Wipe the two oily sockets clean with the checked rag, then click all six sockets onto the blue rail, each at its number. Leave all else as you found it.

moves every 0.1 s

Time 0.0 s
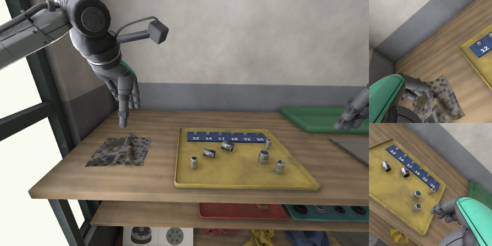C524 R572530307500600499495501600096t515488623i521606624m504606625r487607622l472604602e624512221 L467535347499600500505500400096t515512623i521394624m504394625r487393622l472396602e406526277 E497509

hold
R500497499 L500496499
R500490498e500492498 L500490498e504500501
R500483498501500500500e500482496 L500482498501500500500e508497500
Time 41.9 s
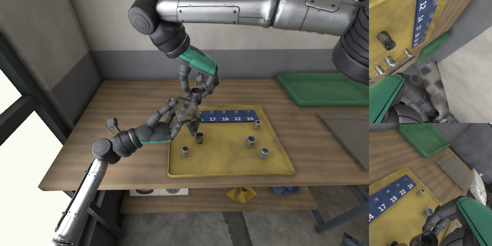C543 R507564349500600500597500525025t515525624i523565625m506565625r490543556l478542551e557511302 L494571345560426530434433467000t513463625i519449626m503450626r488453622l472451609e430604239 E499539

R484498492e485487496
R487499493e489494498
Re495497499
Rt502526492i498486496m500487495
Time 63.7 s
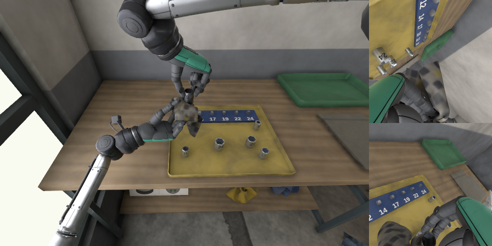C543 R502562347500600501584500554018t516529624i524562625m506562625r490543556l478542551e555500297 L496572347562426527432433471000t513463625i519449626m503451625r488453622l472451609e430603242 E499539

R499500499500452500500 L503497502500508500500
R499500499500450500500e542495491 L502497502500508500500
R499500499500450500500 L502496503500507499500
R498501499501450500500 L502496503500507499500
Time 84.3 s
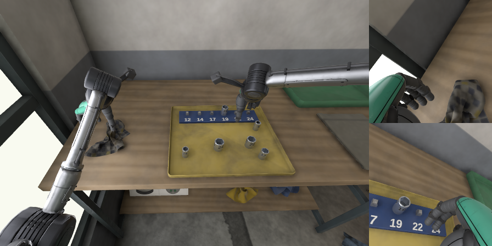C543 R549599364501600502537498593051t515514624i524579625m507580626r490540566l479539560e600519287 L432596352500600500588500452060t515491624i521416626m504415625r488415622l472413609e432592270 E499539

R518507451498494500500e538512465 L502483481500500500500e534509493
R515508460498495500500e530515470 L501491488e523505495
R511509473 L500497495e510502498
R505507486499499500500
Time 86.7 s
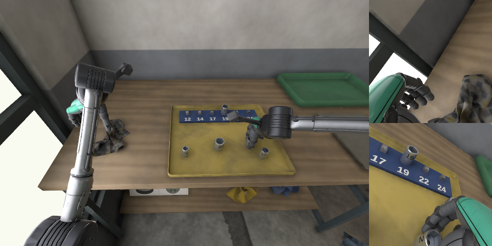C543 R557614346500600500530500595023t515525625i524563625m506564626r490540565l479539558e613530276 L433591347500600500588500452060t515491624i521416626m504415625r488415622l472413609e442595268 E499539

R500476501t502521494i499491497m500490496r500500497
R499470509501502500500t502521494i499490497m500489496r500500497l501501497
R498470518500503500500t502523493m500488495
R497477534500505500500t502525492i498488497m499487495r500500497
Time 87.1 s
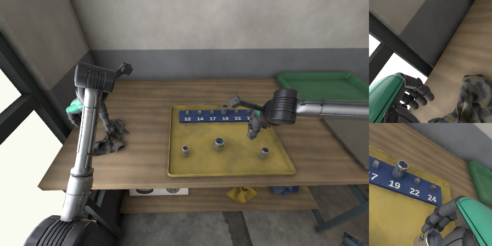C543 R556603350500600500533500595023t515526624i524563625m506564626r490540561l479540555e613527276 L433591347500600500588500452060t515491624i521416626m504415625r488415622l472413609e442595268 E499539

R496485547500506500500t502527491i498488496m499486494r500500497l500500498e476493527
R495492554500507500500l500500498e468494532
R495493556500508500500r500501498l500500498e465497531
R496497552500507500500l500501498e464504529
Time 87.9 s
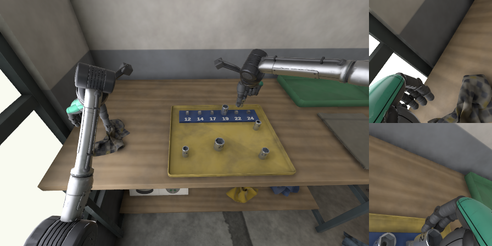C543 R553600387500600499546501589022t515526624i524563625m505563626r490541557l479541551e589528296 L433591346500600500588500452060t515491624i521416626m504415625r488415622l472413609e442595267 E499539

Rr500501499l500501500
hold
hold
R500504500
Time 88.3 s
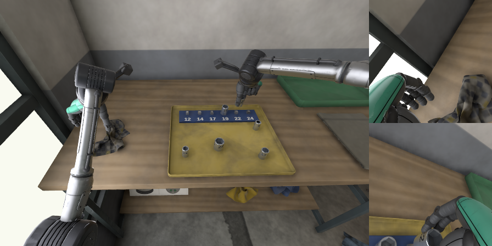C543 R553601387500600500546500589022t515526624i524563625m505563626r490542556l478542551e588528297 L433591347500600500588500452060t515491624i521416626m504415625r488415622l472413609e442595268 E499539

R501509501
R501515501
R501519500501499499500
R500518499
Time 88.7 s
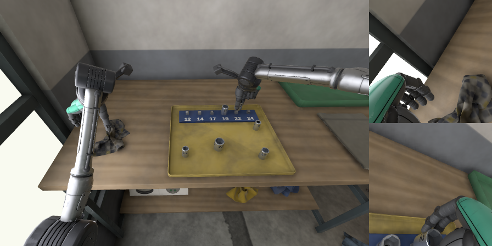C543 R554607388500600500546500589022t515526624i524563625m505563626r490542556l478542551e588531297 L433591347500600500588500452060t515491624i521416626m504415625r488415622l472413609e442595268 E499539

R500514500
R500508500
R501506499
R501507500
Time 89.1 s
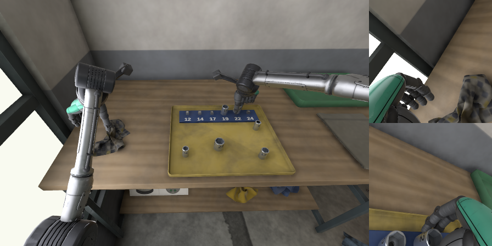C543 R554610388500600501545499589022t515526624i524563625m505563626r490542556l478542551e587533298 L433591347500600500588500452060t515491624i521416626m504415625r488415622l472413609e442595268 E499539

hold
L500500501
hold
hold
R501503500499498500500t501527491i498488496m500488495r500501499
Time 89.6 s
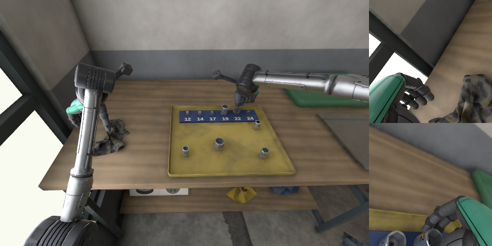C543 R554610388500600501545499589022t515526624i524563625m505563625r490542556l478542551e587533298 L433591347500600500588500452060t515491624i521416626m504415625r488415622l472413609e442595268 E499539

R501501500499493500500e504496498
R501501500500483499500
R501500500500474499500
R501501500500470499500
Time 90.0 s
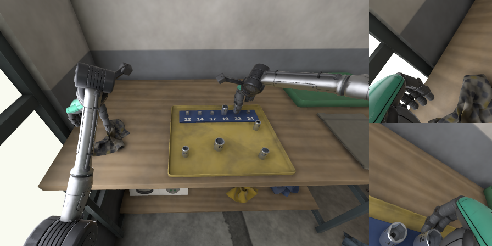C543 R553610388501600500524500597022t514526624i524563625m506563626r490543556l478542551e591532296 L433591347500600500588500452060t515491624i521416626m504415625r488415622l472413609e442595268 E499539

R501502501501471500500
R501504501501480500500
R501505500501490500500e503500498
R501506500
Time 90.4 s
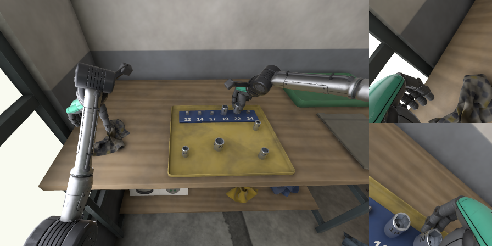C543 R553610388501600501495499600022t514526624i524562625m506563626r490543556l478542551e594533294 L433591347500600500588500452060t515491624i521416626m504415625r488415622l472413609e442595268 E499539

hold
hold
hold
R501503501499497500500
R501501501499493500500
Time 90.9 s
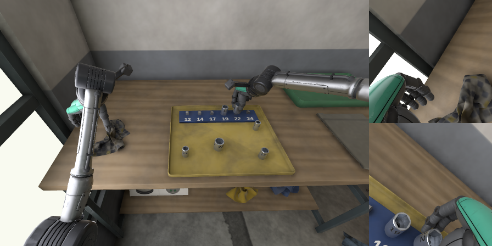C543 R553610388501600501493499600022t514526624i524562625m506563626r490543556l478542551e594533294 L433591347500600500588500452060t515491624i521416626m504415625r488415622l472413609e442595268 E499539

R501500500500483499500
R501500500500474499500
R501500500501470500500
R501501501501472500500
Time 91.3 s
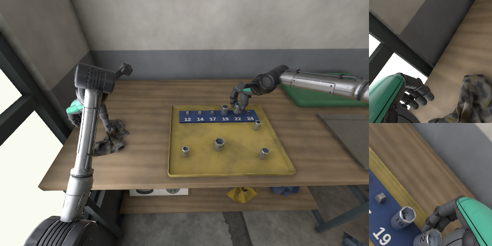C543 R553610388501600500462500592022t514526624i524563625m506563626r490543556l478542551e596536292 L433591347500600500588500452060t515491624i521416626m504415625r488415622l472413609e442595268 E499539

R501503501501481500500
R501505501500490500500
hold
R501504500500499500500
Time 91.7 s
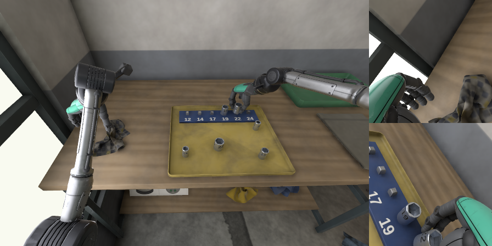C543 R553611388501600501445500584022t514526624i524562625m506563626r490543556l478542551e595540293 L433591347500600500588500452060t515491624i521416626m504415625r488415622l472413609e442595268 E499539

hold
hold
R501506501
R501510501
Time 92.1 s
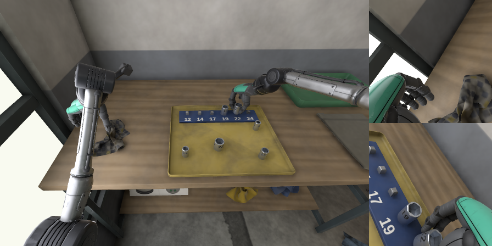C543 R553611388500600501445499584022t514526624i524562625m506563626r490543556l478542551e595540293 L433591347500600500588500452060t515491624i521416626m504415625r488415622l472413609e442595268 E499539

R501511501
R501511501500501500500
R502509501
R502507501t503527491i497488496
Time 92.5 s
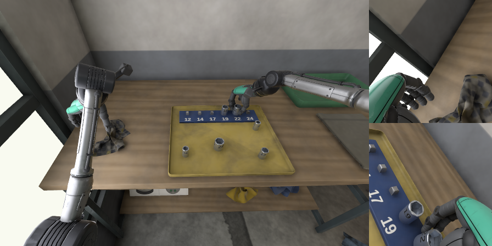C543 R553613388500600501446499584022t514526624i524562625m506563626r490543556l478542551e595541293 L433591347500600500588500452060t515491624i521416626m504415625r488415622l472413609e442595269 E499539

R501500501
R502497500
R502497501
hold
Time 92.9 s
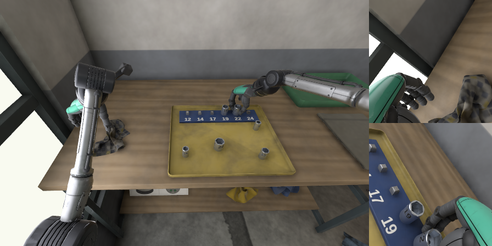C543 R553613387500600501446500584022t514526624i523563625m506563626r490543556l478542551e595541292 L433592347500600500588500452060t515491624i521416626m504415625r488415622l472413609e442595268 E499539

R501497501
hold
Rt502521494i498490497m500491497
Rt501507499i499497499m500497499
Rt500499500i500501500m500501500
Rt500499500i500501500
Rt500499500i500502500m500502500
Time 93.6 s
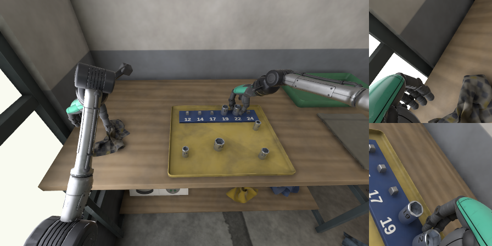C543 R553612388500600501446499584027t515523625i523565626m506565626r490543556l478542551e595541292 L433591347500600500588500452060t515491624i521416626m504415625r488415622l472413609e442595268 E499539

Rt500499500i500502500m500502500
Rt500496500i500506500m500507500r500499501l500499501
Rt500490499i500511500m500511499r500499502l500500503
Rt500493499r500498506l500499504
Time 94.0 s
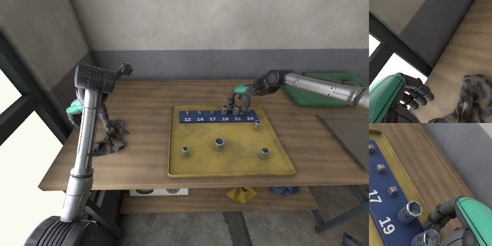C543 R553612388500600501446499584041t515517624i523573626m506573626r490542557l478541553e595541292 L433592347500600500588500452060t515491624i521416626m504415625r488415622l472413609e442595268 E499539

Rt500497500i500505500r500499504l501497504
Rt500501500r500497504l501498505
Rr500498503
Rr500499503
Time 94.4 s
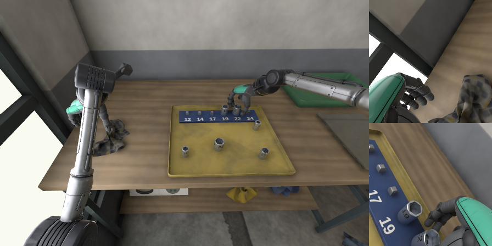C543 R553612388500600501446499584045t515517624i523576626m506577625r490539563l479539558e595541292 L433592347500600500588500452060t515491624i521416626m504415625r488415622l472413609e442595268 E499539

Rr500500502l500500502
R500501500r500500502
Rr500501502
hold
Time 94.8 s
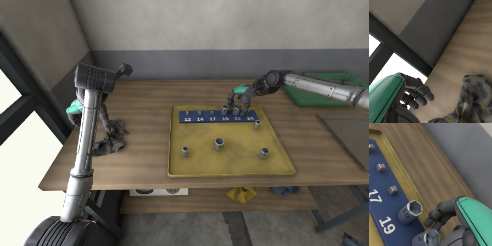C543 R553612388500600501446499584045t515517624i523576626m506577625r490540565l478539560e595541292 L433592347500600500588500452060t515491624i521416626m504415625r488415622l472413609e442595268 E499539

R500498499
R500495499
R500485499e502490501
R500475499
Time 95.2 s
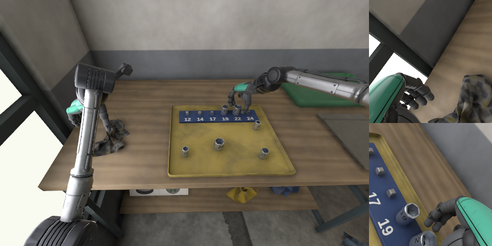C543 R553608388500600501446499584045t515517624i523576626m506577625r490540566l478539560e596539292 L433592347500600500588500452060t515491624i521416626m504415625r488415622l472413609e442595268 E499539

R501470493500503500500
R502471486500507500500
R505480477499511500500
R506491469499515500500
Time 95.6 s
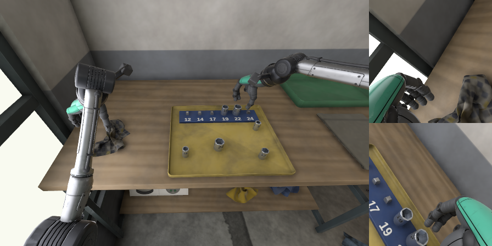C543 R555599381501600501457500590045t515517624i523576626m506577625r490540566l478539560e603531287 L433592347500600500588500452060t515491624i521416626m504415625r488415622l472413609e442595268 E499539

R507499463499518500500
R507501462499519501500e523490474
R507502462499519501500e519495477
R507502462499520500500e517499478
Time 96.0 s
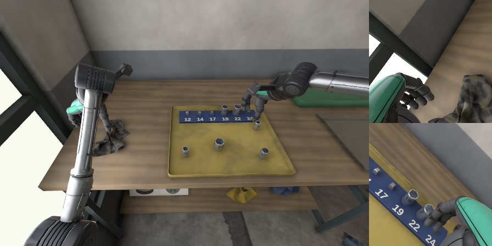C543 R558599365500600501483499599045t515517624i523576626m506577625r490540566l478539560e612528277 L433592347500600500588500452060t515491624i521416626m504415625r488415622l472413609e442595268 E499539

R507502461499520500500e515502479
R507502462500519500500e513502480
R508502462500519500500
R508502462499519500500
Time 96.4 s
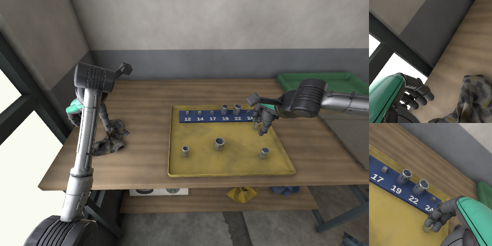C543 R561599350500600502508498600045t515517624i523576626m506577625r490540566l478539560e619528267 L433591347500600500588500452060t515491624i521416626m504415625r488415622l472413609e442595268 E499539

R507505462498517500500
R506508465499514500500
R505509473499510500500
R504508482499505500500
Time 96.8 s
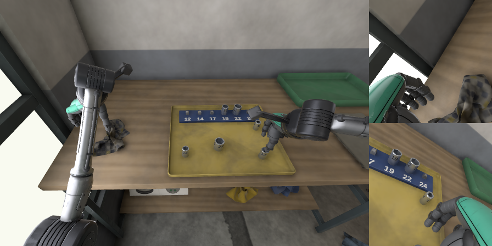C543 R564601336500600502530498596045t515517624i523576626m506577625r490540566l478539560e622531260 L433591347500600500588500452060t515491624i521416626m504415625r488415622l472413609e442595268 E499539

R503505492499502500500
R501503497
hold
hold
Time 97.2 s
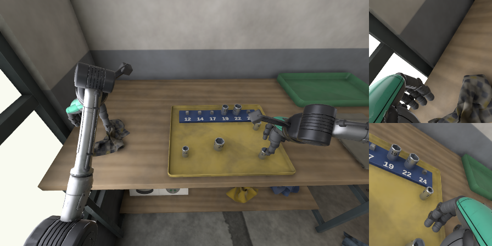C543 R564602334500600501531499595045t515517624i523576626m506577625r490540566l478539560e623532259 L433591347500600500588500452060t515491624i521416626m504415625r488415622l472413609e442595268 E499539

R500503500499503500500t500503500i500497500m500497500
R500508500499506500500t500505500i500494500m500495500
R500517499499507500500e494499513
R500523499499507500500t500504500i500494500m501495500e493502514
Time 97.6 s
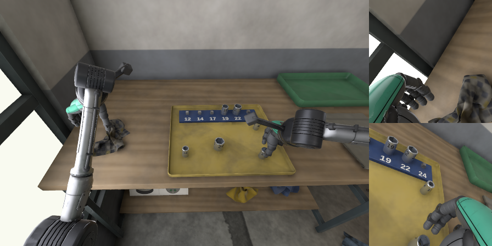C543 R564606334500600500537500593036t515521624i523571626m506573625r490540566l478539560e621531262 L433591347500600500588500452060t515491624i521416626m504415625r488415622l472413609e442595268 E499539

R500523500499505500500t500504500i500494500m501495500
R500519499i500494500m500495500
R500511500t500504500i500494500m500495500
R500504500t500504500i500494500m500495500
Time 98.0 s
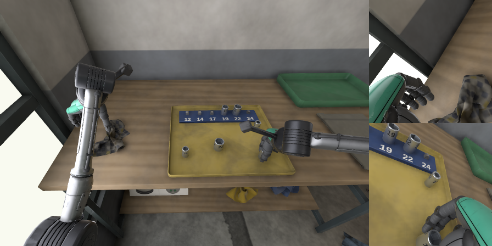C543 R564615334500600499541501591025t515525624i523564626m506566625r490540566l478539560e620534266 L433592347500600500588500452060t515491624i521416626m504415625r488415622l472413609e442595268 E499539

Rt500504500i500499500m500495500
Rt500504500m500495500
Rt500505500m500495500
Rt500505499i500495499m500498499
Rt501512497i499491498m499494497r500500498l501500498
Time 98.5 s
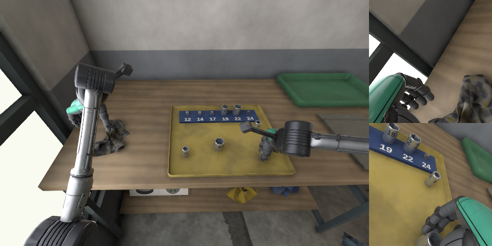C543 R564615334500600499541501591020t515528625i524562626m507562626r490540566l478539560e620534266 L433592347500600500588500452060t515491624i521416626m504415625r488415622l472413609e442595268 E499539

Rt502520493i498488496m499491495r500500497
R500496500t502518494i499491497l501500497
R500491500i499490497m500491496r500500497l501500497
R499481501r500500497
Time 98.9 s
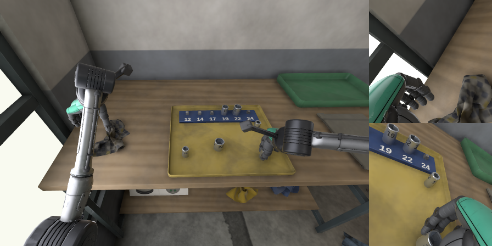C543 R564613334500600499541501591016t515530624i524560625m506562625r490540563l479539557e620533265 L433592347500600500588500452060t515491624i521416626m504415625r488415622l472413609e442595268 E499539

R497472503r500500497l500500498
R492471510t501519494m499490496r500500497l500500498
R486475519t502522493i498489496m499489496l500500498
R478484531500501500500t502524491i497488495m499488495r500501497l500501498e481489532
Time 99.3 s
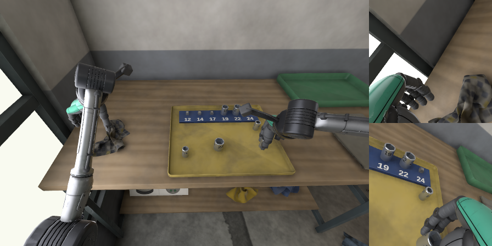C543 R561602338500600499541501591016t515529624i524560625m506561625r491540559l479539554e619531268 L433591347500600500588500452060t515491624i521416626m504415625r488415622l472413609e442595268 E499539

R472491540t503525491i497487495l500501498e472490541
R469495544e468494541
R469496544r499501499l500501499e465497538
R469497543e463499535
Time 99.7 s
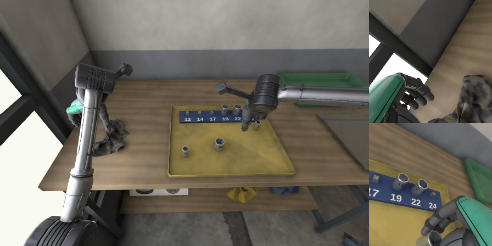C543 R549600356500600498542501591016t515530624i524560625m505561625r490541557l479540552e605528284 L433592347500600500588500452060t515491624i521416626m504415625r488415622l472413609e442595268 E499539

R469496544501501500500e461501532
R469497544r500502499l500501499e459504529
R470498544e458504525
R472501540e457506522
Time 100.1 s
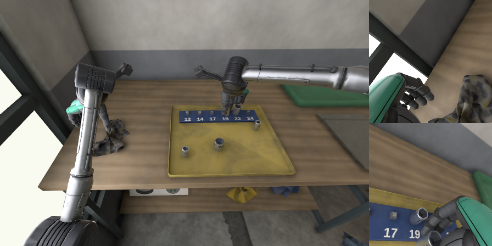C543 R537599372500600498543501590016t515530624i524560625m505561625r490542556l478541551e588529297 L433591347500600500588500452060t515491624i521416626m504415625r488415622l472413609e442595268 E499539

R476503534
R483504525
R490505516501501500500
R496503507
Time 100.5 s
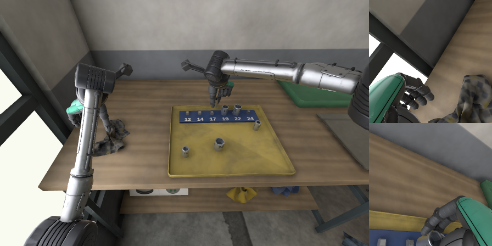C543 R528601386500600498543501590016t515530624i524560625m505561625r490543556l478542551e574532302 L433592347500600500588500452060t515491624i521416626m504415625r488415622l472413609e442595268 E499539

R499501502501500500500
hold
hold
R501504500
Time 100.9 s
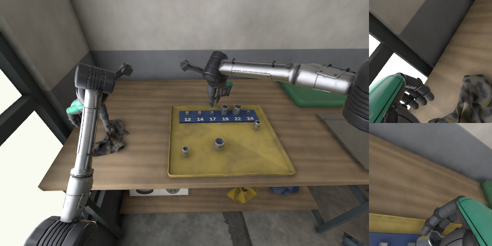C543 R527601386500600499543501590016t515530624i524560625m505561625r490543556l478542551e573532303 L433592347500600500588500452060t515491624i521416626m504415625r488415622l472413609e442595268 E499539

R501509501
R500515502500501500500
R500518503
R500518502
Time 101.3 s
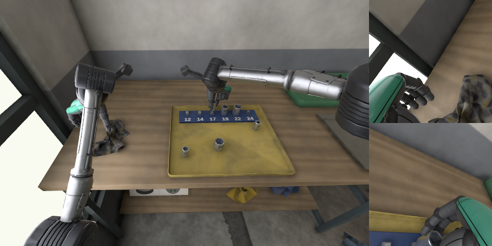C543 R527607387500600499544501590016t515530624i524560625m505561625r490543556l478542551e572536303 L433592347500600500588500452060t515491624i521416626m504415625r488415622l472413609e442595268 E499539

R500514500
R500509499
R501506499
R501507500500501500500
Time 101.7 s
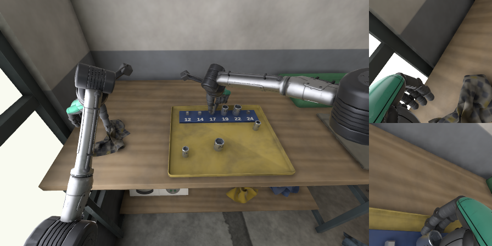C543 R527610388500600500544500590016t515530624i524560625m505561625r490543556l478542551e571538303 L433591347500600500588500452060t515491624i521416626m504415625r488415622l472413609e442595268 E499539

hold
hold
R501504499499497500500
R501501499499493500500e506496499
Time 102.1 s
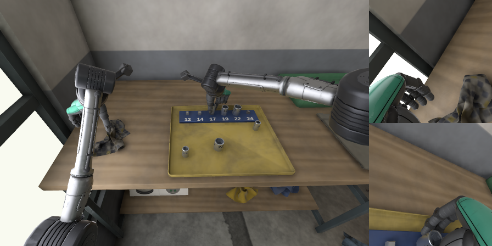C543 R527610388500600500544500590016t515530624i524560625m505561625r490543556l478542551e571538303 L433592347500600500588500452060t515491624i521416626m504415625r488415622l472413609e442595268 E499539

R501501500500483499500
R500501500501474499500
R501501499501470500500t501525491
R501502499500471500500
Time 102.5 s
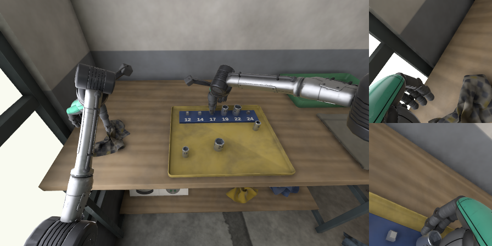C543 R527610387501600500512500599016t515530624i524560625m505561625r490543556l478542551e578537301 L433592347500600500588500452060t515491624i521416626m504415625r488415622l472413609e442595268 E499539

R501504500500480500500e511499496
R501506500500490500500
R501506500
hold
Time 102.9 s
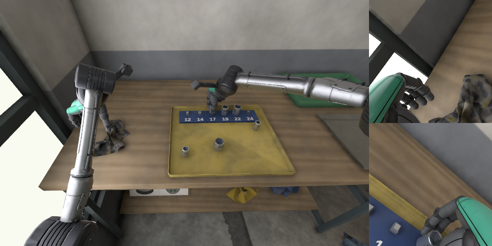C543 R527611387501600500494500600016t515530624i524560625m505561625r490543556l478542551e581536301 L433592347500600500588500452060t515491624i521416626m504415625r488415622l472413609e442595268 E499539

hold
R501503500500497500500
R501501500500493500500
R501500500500483500500
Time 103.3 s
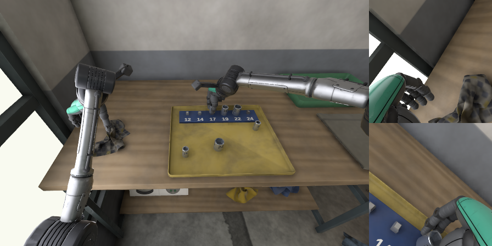C543 R527610387500600500491500600016t515530624i524560625m505561625r490543556l478542551e582536300 L433592347500600500588500452060t515491624i521416626m504415625r488415622l472413609e442595268 E499539

R501500500500473499500
R501501500500469500500
R501501500501471500500
R501503500501480500500
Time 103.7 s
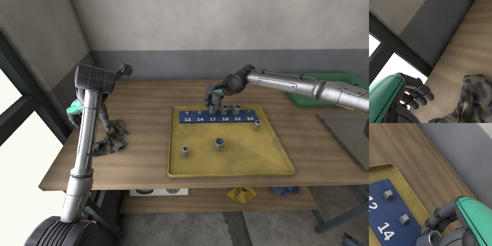C543 R527611387501600500451501587016t515530624i524560625m505561625r490543556l478542551e584540298 L433592347500600500588500452060t515491624i521416626m504415625r488415622l472413609e442595268 E499539

R501504501501490500500
R501504500500496500500
hold
R501503501
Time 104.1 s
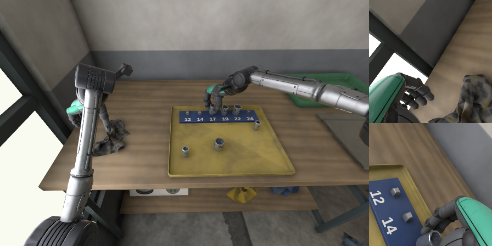C543 R527611387501600500443500582016t515530624i524560625m505561625r490543556l478542551e584541298 L433592347500600500588500452060t515491624i521416626m504415625r488415622l472413609e442595268 E499539

hold
hold
R501505500
R501509500
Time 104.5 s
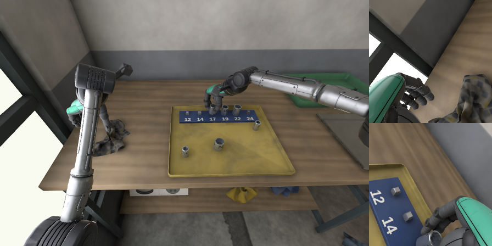C543 R527612387501600500443500582016t515530624i524559625m505561625r490543556l478542551e584542298 L433592347500600500588500452060t515491624i521416626m504415625r488415622l472413609e442595268 E499539

R501511501
R501511501
hold
R501505501
